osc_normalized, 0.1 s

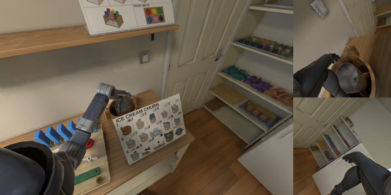R 357 -401 1280, 26 -33 -91, 89 -29 36, 96, tips 15 -12 123, 21 106 124, 4 106 125, -13 107 122, -28 104 102. L 590 326 1018, 0 0 -100, -100 -9 0, 96, tips 15 24 117, 21 -117 118, 4 -117 119, -13 -117 116, -28 -114 95. Base. Camera 112 22 1597, 69 20 -69, 28 -96 0

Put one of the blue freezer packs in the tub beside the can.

[0.000, 0.000, 0.000, 0.000, 0.000, 0.000, -1.00, 0.000, 0.000, 0.000, 0.000, 0.000, 0.000, 0.000, 0.000, 0.000, 0.000, 0.000, 0.000, 0.000, 0.000, 0.000, -0.003, -0.007, 0.009, 0.000, 0.000, 0.000, -1.00, 0.000, 0.000, 0.000, 0.000, 0.000, 0.000, 0.000, 0.000, 0.000, 0.000, 0.000, 0.000, 0.000, 0.000, 0.000, 0.000, 0.000, 0.000]
